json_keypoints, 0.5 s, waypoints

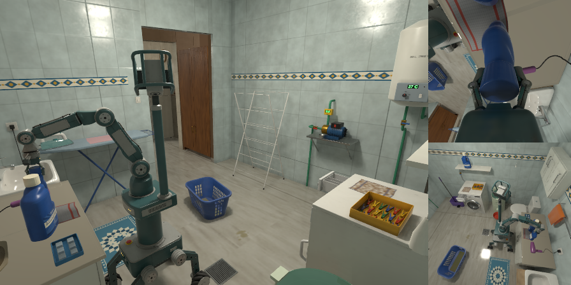R 520 -93 1078, 1 0 -100, 98 -22 1, 48. Base. Camera 516 1332 1553, -61 -74 -29, -76 65 -2
{"arm": {"points": [518.6, -92.6, 1197.7, 486.9, -85.5, 1077.2, 553.4, -100.4, 1078.1]}, "base": [0.0, 0.0, 0.000]}

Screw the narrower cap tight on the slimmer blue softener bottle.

{"arm": {"points": [467.3, -38.0, 1209.9, 441.1, -49.7, 1089.6, 494.6, -22.8, 1090.3]}, "base": [0.2, 0.9, 0.001]}
